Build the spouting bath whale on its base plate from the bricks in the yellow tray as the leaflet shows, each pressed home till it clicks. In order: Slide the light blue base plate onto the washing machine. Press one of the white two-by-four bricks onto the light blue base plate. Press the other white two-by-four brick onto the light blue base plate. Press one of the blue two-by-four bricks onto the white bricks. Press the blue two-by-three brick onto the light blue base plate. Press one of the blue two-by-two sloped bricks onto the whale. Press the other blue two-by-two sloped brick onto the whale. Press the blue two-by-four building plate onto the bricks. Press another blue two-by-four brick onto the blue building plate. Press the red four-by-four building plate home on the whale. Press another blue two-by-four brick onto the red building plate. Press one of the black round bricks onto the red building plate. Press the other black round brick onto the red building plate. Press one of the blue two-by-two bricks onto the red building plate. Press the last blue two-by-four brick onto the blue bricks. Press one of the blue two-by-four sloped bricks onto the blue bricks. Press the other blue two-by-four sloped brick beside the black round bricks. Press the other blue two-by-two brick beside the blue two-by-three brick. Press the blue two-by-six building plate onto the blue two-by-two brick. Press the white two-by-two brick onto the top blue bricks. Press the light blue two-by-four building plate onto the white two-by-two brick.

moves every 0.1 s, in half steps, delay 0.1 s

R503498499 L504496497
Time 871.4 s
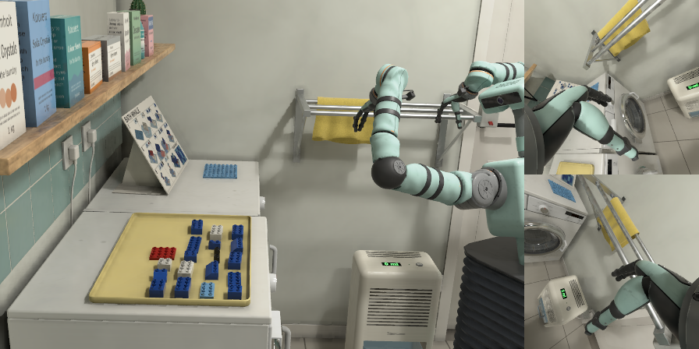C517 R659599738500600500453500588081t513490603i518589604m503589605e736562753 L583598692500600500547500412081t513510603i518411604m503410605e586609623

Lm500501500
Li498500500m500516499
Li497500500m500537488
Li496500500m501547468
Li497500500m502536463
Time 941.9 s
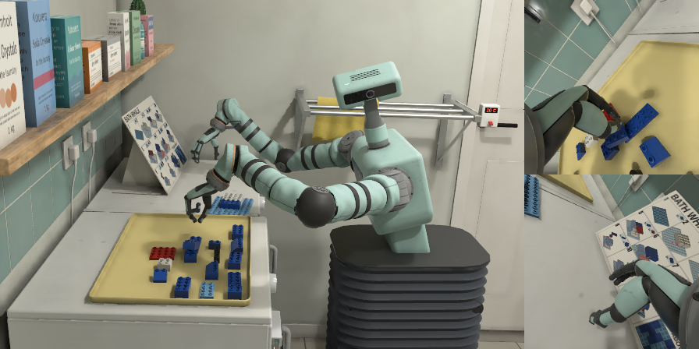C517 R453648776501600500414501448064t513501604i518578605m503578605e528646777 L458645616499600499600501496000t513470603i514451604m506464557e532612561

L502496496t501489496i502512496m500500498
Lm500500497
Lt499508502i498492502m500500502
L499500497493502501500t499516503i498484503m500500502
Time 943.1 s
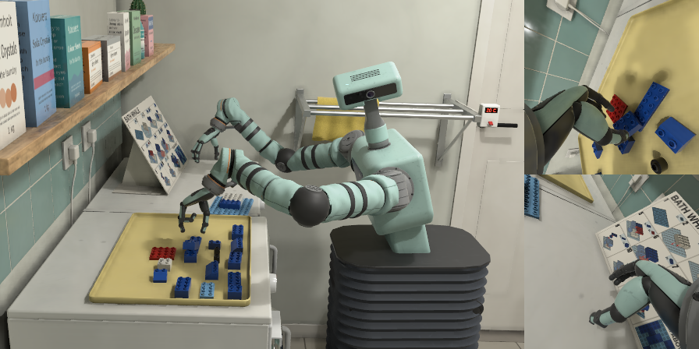C517 R453647776501600500414501448064t513501604i518578605m503578605e528646777 L457649611500596470599497487026t513487604i513434605m506464563e529612564

L501500498
hold
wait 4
L504498497
hold
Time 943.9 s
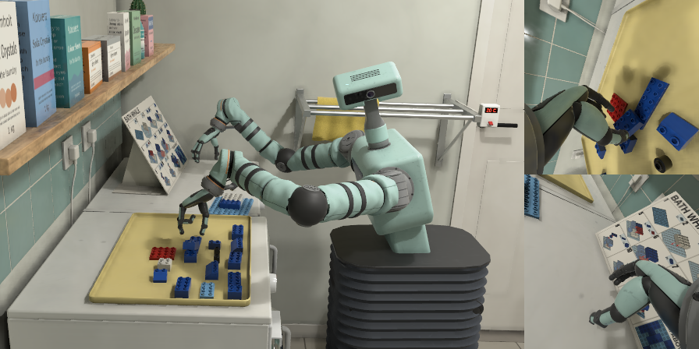C517 R453647776501600500414501448064t513501604i518578605m503578605e528646777 L456650611499594466599496486026t513487604i513434605m506464563e528613565

hold
L501510494
L501522489
L503524490501502503500
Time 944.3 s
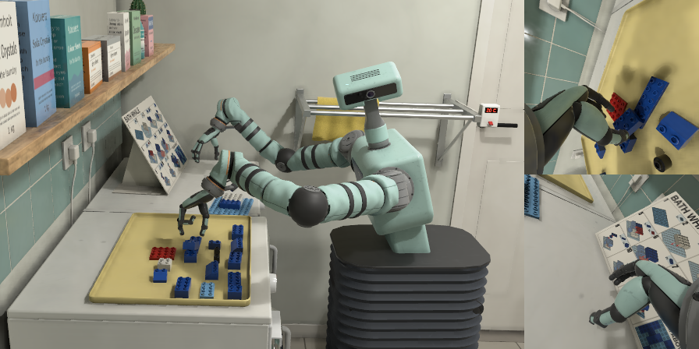C517 R453647776501600500414501448064t513501604i518578605m503578605e528646777 L456650611499594466599496486026t513487604i513434605m506464563e528613564

L503518490
L503512495500500500500
L504504497t500496500i500503500
L503500499t500491500i500508500
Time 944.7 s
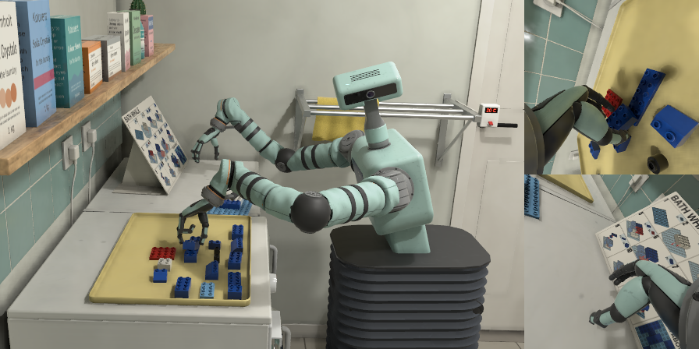C517 R453647776501600500414501448064t513501604i518578605m503578605e528646777 L456656608498594466599497485026t513487604i513434605m506464563e529616563

Lt500496500i500505500
Lt500494499i500505499m500500499
Lt501490498i501510498m500500497
Lt501485497i502514497
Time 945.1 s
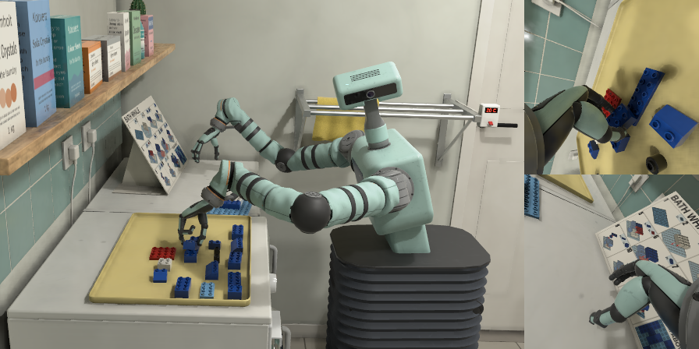C517 R453647776501600500414501448064t513501604i518578605m503578605e528646777 L456656608498594466599496485018t513482604i513439605m506464563e529616563

Lt501486497m500500497
Lt501485497i502514497m500500497
Lt501485496
Lm500500497
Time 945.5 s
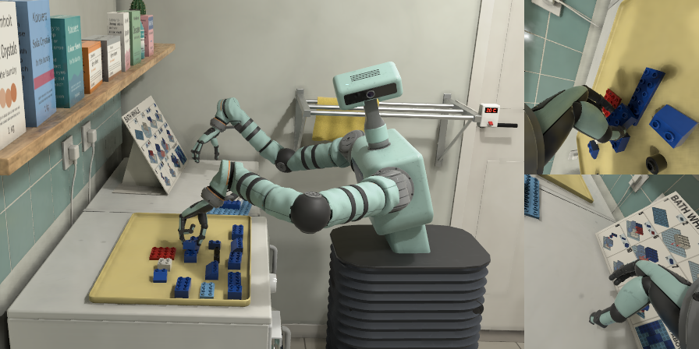C517 R453647776501600500414501448064t513501604i518578605m503578605e528646777 L456656608498594466599496485015t513480604i514441605m506463559e529616563

L503492499i501514496
L503472499
L504452506m500500498
L513444540507500499500
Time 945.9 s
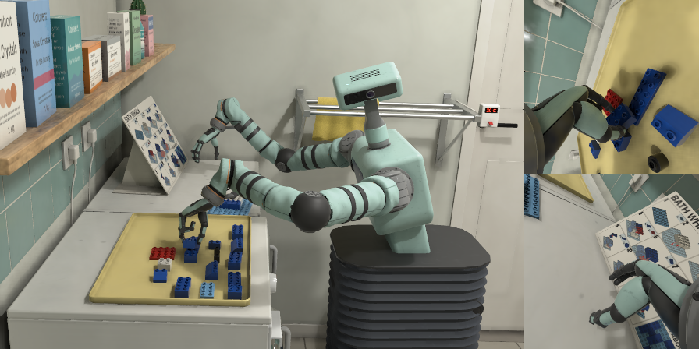C517 R453647776501600500414501448064t513501604i518578605m503578605e528646777 L456654608499594466599496485015t513479604i513441605m506463556e529615563

L524450577513498500500
L530464600516498499500m500499498
L531480610514500498500
L532490613513500500500
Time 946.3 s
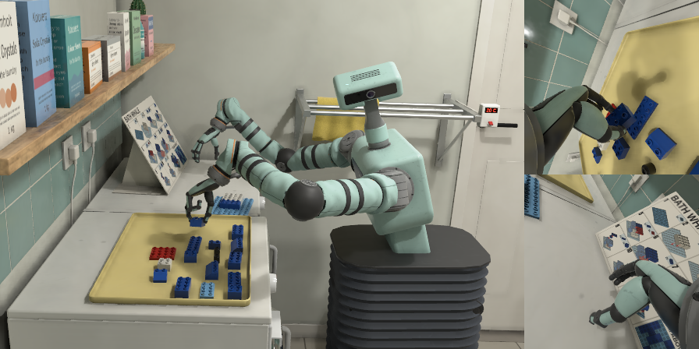C517 R453647776501600500414501448064t513501604i518578605m503578605e528646777 L460644623499597474599497486015t513479604i513441605m506463554e525610569

L534494614513498500500
L536496615513498500500
L536500615513500500500
L534504614514500498500
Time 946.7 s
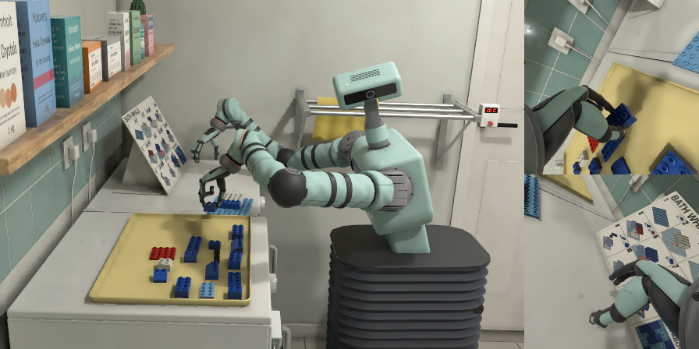C517 R453647776501600500414501448064t513501604i518578605m503578605e528646777 L467643649499599484599498487015t513479604i513441605m506462553e516607583

L533508611514500498500
L531516606513500500500
L530522596515500501500
L522530563513500500500
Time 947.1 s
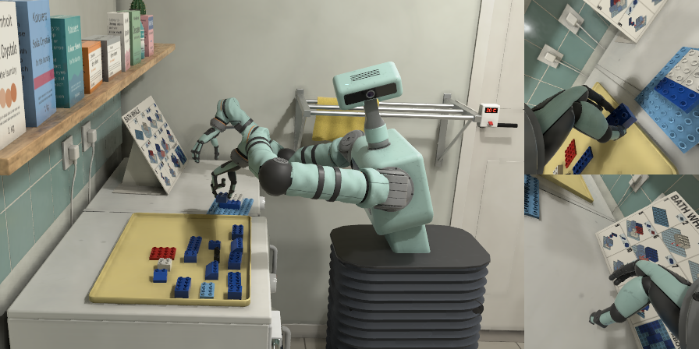C517 R453647776501600500414501448064t513501604i518578605m503578605e528646777 L474646675500600493599499487015t513479604i513441605m506462553e511607601

L511534528509500500500
L505520507
hold
hold
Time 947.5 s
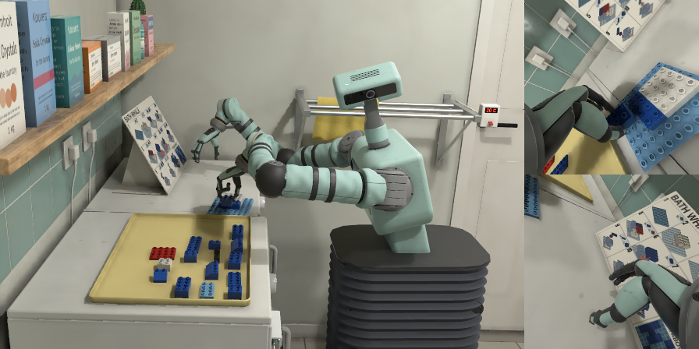C517 R453647776501600500414501448064t513501604i518578605m503578605e528646777 L477653685500600499599500487015t513479604i513441605m506462553e509611607

hold
L502498496502500501500
L503500495502498501500
L503514495
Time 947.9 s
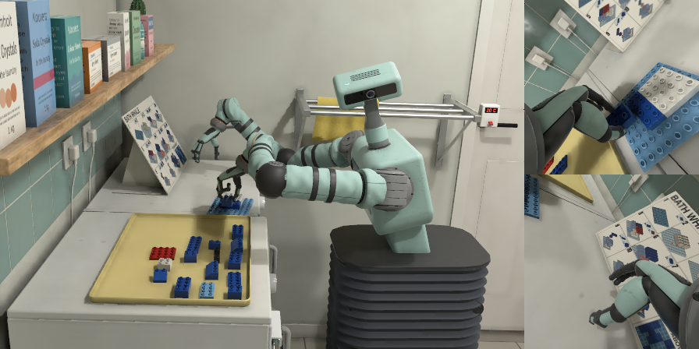C517 R453647776501600500414501448064t513501604i518578605m503578605e528646777 L477653685500600500599500487015t513479604i513441605m506462553e509611607

L502528496
L504522502
L504508505
L503502504500496500500
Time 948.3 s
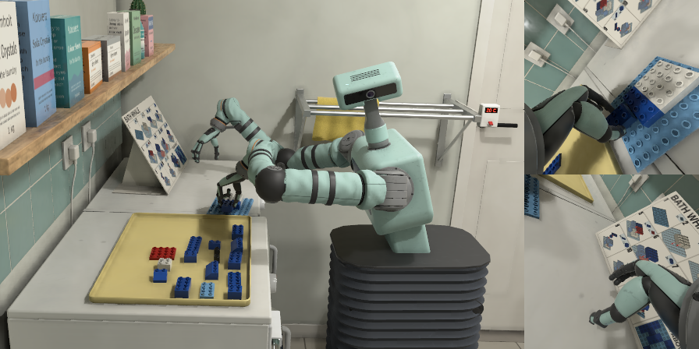C517 R453647776501600500414501448064t513501604i518578605m503578605e528646777 L477658684500600500599500488015t513479604i513441605m506462553e509614607

L502502501
L503500499502504501500
L503498499502512501500
L505498498500506500500
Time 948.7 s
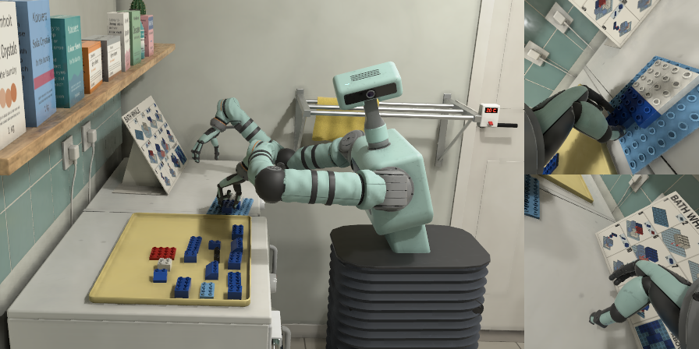C517 R453647776501600500414501448064t513501604i518578605m503578605e528646777 L477659685500600501599500488015t512479604i513441605m506462553e509615607

L508498497500496500500
L504498497500494500500
L498498499
L496498500
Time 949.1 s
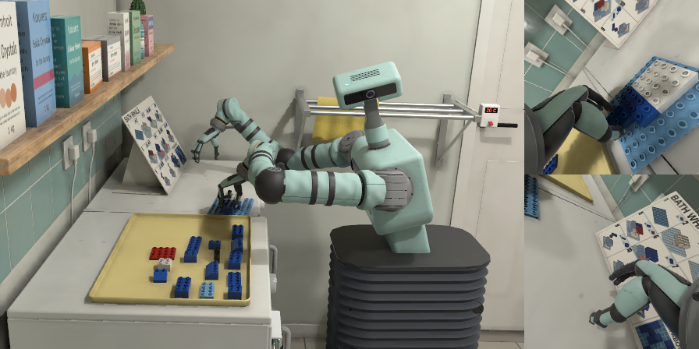C517 R453647776501600500414501448064t513501604i518578605m503578605e528646777 L477659685500600501599500487015t513479604i513441605m506462553e509615607

L494498499
L496498498
hold
L501498498
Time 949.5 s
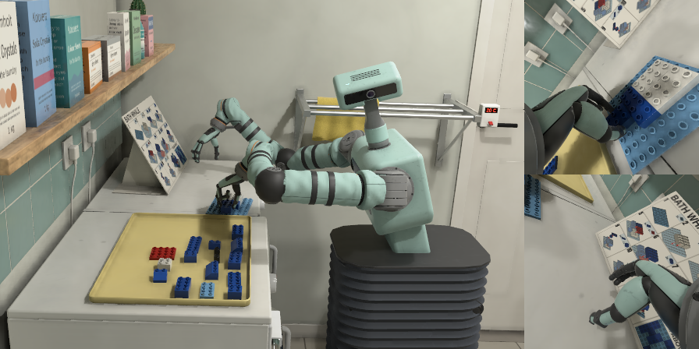C517 R453647776501600500414501448064t513501604i518578605m503578605e528646777 L476659685500600500599500488015t513480604i513441605m506462553e509615607

hold
Lt503482495i502518495
L501504498t504471489i504528489m500500501
L501510498t505464484i506534484
L503514499m499500500
L503518499t505464483i505535483m500500499
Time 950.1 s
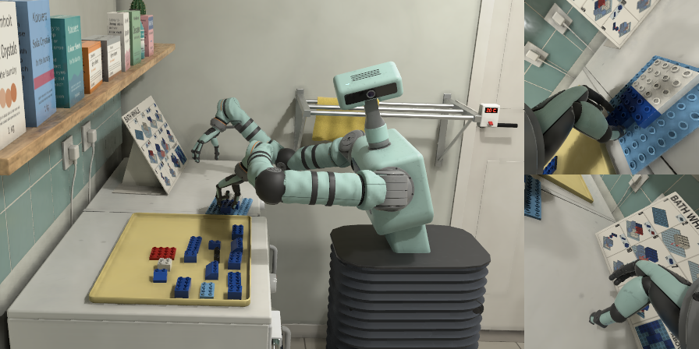C517 R453647776501600500414500448064t513501604i518578605m503578605e528646777 L476659685500600501599500488015t513479604i513442605m506462553e509616607

hold
hold
hold
L501504498
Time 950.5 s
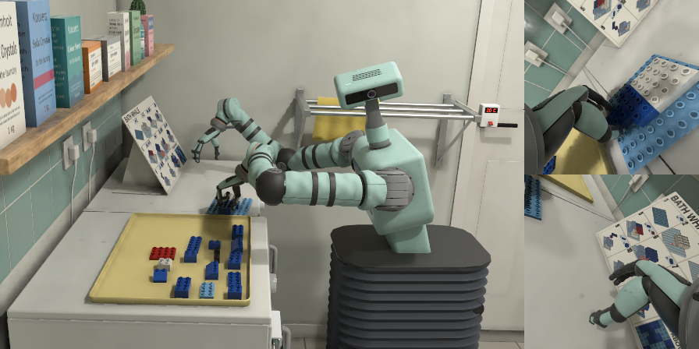C517 R453647776501600500414501448064t513501604i518578605m503578605e528646777 L476660685499600501599501488014t513478604i513441605m506462553e509616607

L501496498t503472489i504528489
Lt501490498i501510498
Lt500501500i500499500
hold
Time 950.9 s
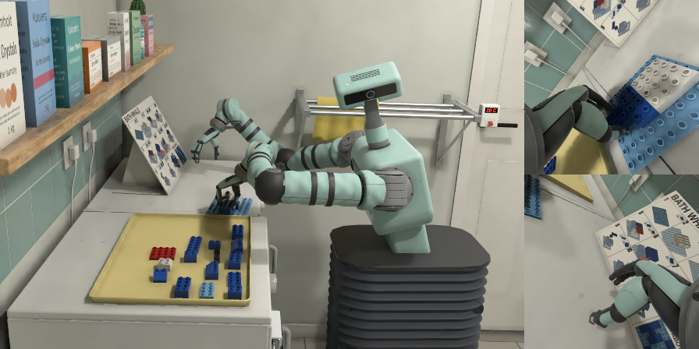C517 R453648776501600500414501448064t513501604i518578605m503578605e528646777 L476660686500600500599500488015t512479604i512441605m506462553e509616607

Lt500501500i500498500
Lt500501500i500498500
Lt500503500i500497500
L503496499i501497500
Li501500500
Lt500502500i500501500m500501504
L502492496m500502506
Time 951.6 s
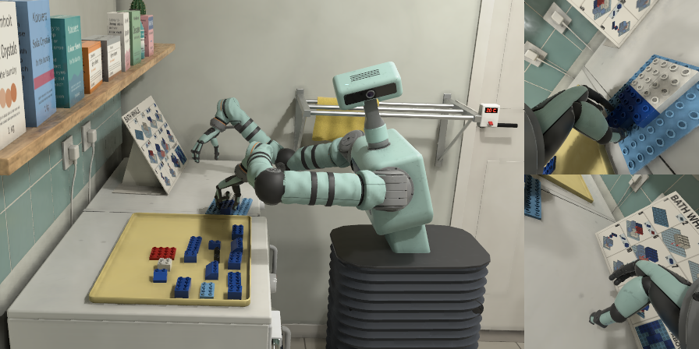C517 R453647776501600500414501448064t513501604i518578605m503578605e528646777 L476660686500600500599500488022t512483604i513436605m506462553e509616607

L502474496m500501507
L502454492i500499500m500500505
L491448460500498500500m500499504
L478454424500494500500i500499500
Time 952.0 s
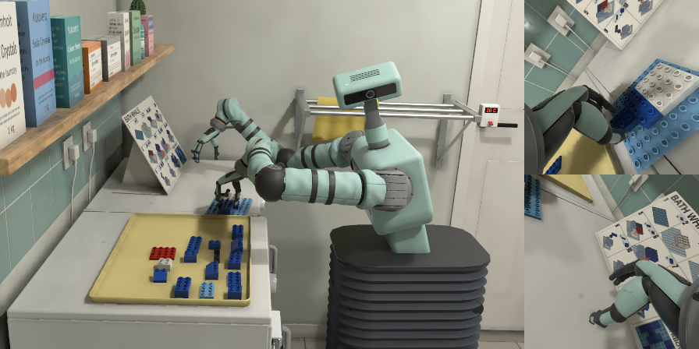C517 R453647776501600500414501448064t513501604i518578605m503578605e528646777 L476655685500600501599500488022t512485604i513437605m506464560e509613607

L471466398500494500500
L470480388500494500500
L469486385500494500500
L468490387498494499500
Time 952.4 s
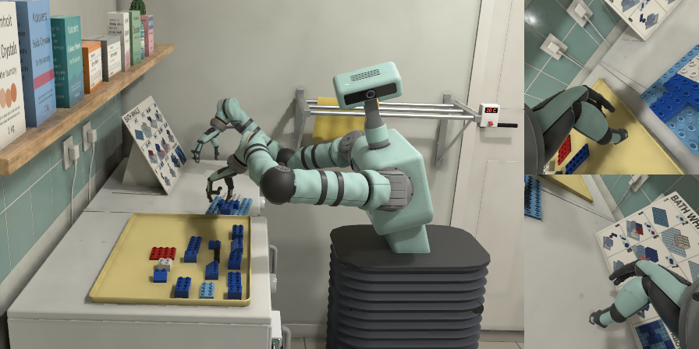C517 R453647776501600500414501448064t513501604i518578605m503578605e528646777 L470648665499600501600501492022t512485604i513436605m506463562e513610590

L468492387498496499500
L469494385500496500500
L468496383500494500500
L467496384498494499500
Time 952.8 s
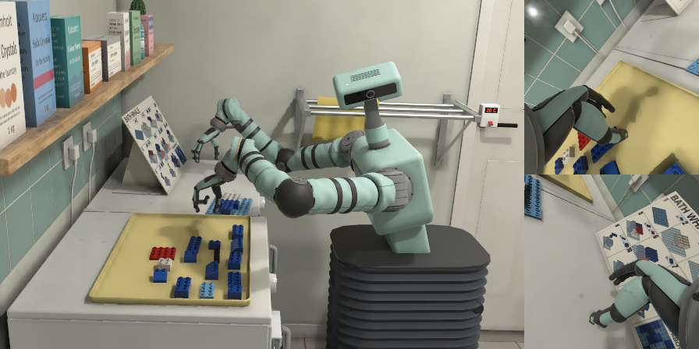C517 R453647776501600500414501448064t513501604i518578605m503578605e528646777 L462646639500600501600500495022t512485604i513436605m506463562e522612572

L468496387498496499500
L468498387499494502500
L469500385499494502500
L469502385500496500500
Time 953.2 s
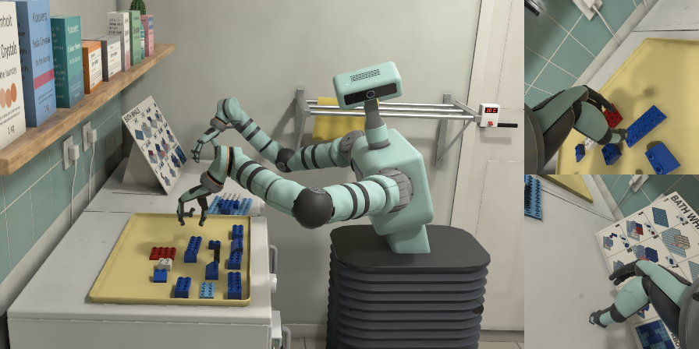C517 R453647776501600500414501448064t513501604i518578605m503578605e528646777 L454646614500600501600500499022t512485604i513436605m506463562e531613561

L468504387500494500500
L468506387499494502500
L469510390499494502500
L472514401499494502500
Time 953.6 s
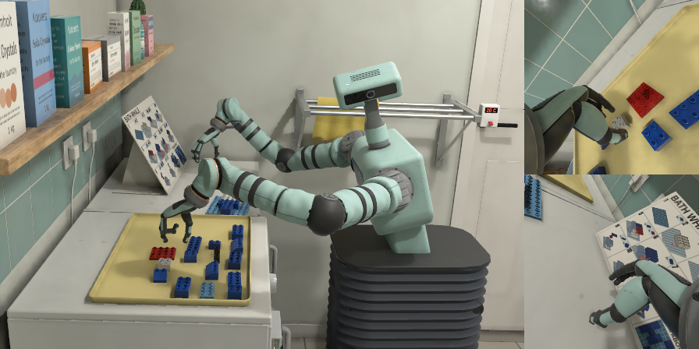C517 R453647776501600500414501448064t513501604i518578605m503578605e528646777 L448647591500600501600500503022t512485604i513436605m506463562e537615556

L481522427
L489528461497496501500
L497518485
hold
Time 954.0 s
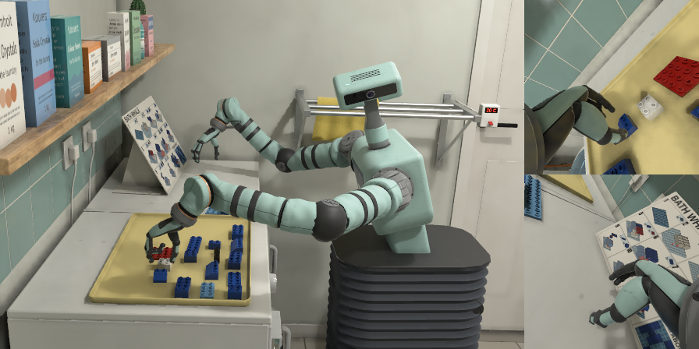C517 R453647776501600500414501448064t513501604i518578605m503578605e528646777 L442653572500600501600500506022t512485604i513436605m506463562e537618555

hold
hold
hold
hold
L503498504
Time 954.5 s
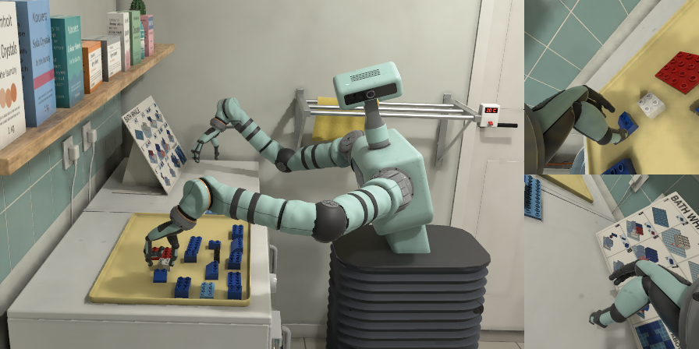C517 R453647776501600500414501448064t513501604i518578605m503578605e528646777 L442654571500600500600500507022t512485604i513436605m506463562e537618555

hold
hold
L502496501
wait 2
L502508501
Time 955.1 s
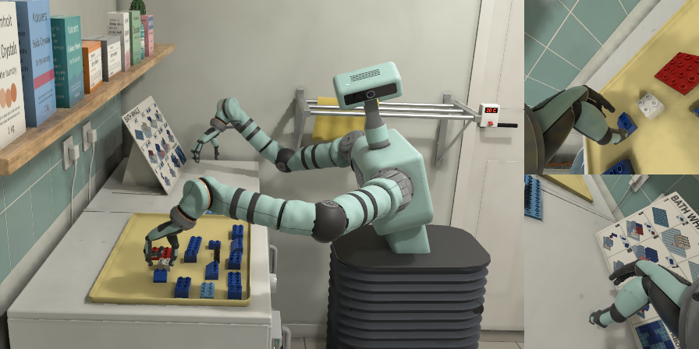C517 R453647776501600500414501448064t513501604i518578605m503578605e528646777 L442654572500600500600500507022t512485604i513436605m506463562e537618555

L502520501500498500500
L502522501
L503518499
L503510499
